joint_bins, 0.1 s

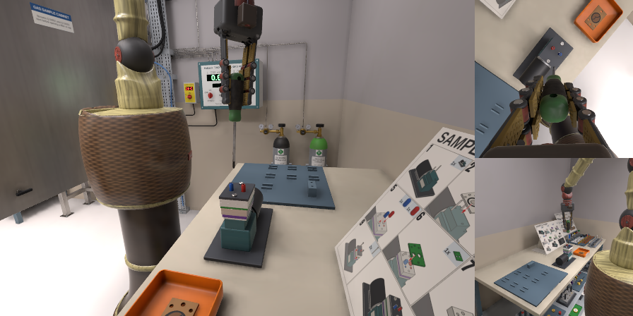R joints 41 4 31 96 -13 46 27, 406 -387 325, -6 -15 -99, -86 -49 13, 30. Torso joints 412. Camera 426 -908 336, -4 96 -28, 100 3 -3

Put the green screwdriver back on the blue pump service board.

114 124 131 135 108 127 119 0 128
